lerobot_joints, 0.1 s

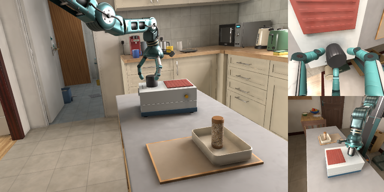R joints -6 52 39 4 -68 169, 629 58 970, -28 -7 -96, -92 -26 29, 70, tips 0 -42 152, 37 21 152, -39 23 153. Torso joints 794. Base. Camera -52 -644 1178, 63 72 -29, 73 -68 -8
{"j1.pos": -5.9, "j2.pos": 51.5, "j3.pos": 39.1, "j4.pos": 4.4, "j5.pos": -67.7, "j6.pos": 169.4, "grip.pos": 47, "thumb_x.pos": 0.0, "thumb_y.pos": -42.2, "thumb_z.pos": 151.8, "index_x.pos": 36.7, "index_y.pos": 21.2, "index_z.pos": 152.1, "middle_x.pos": -39.4, "middle_y.pos": 22.8, "middle_z.pos": 153.0, "t1.pos": 794.3, "forward.pos": 0.0, "left.pos": 0.0, "turn_left.pos": 0.0}

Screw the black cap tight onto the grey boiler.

{"j1.pos": -5.8, "j2.pos": 50.6, "j3.pos": 46.5, "j4.pos": 4.2, "j5.pos": -74.1, "j6.pos": 169.8, "grip.pos": 70, "thumb_x.pos": 0.0, "thumb_y.pos": -61.5, "thumb_z.pos": 151.8, "index_x.pos": 52.9, "index_y.pos": 30.8, "index_z.pos": 152.1, "middle_x.pos": -54.0, "middle_y.pos": 30.8, "middle_z.pos": 152.0, "t1.pos": 794.3, "forward.pos": 0.0, "left.pos": 0.0, "turn_left.pos": 0.0}
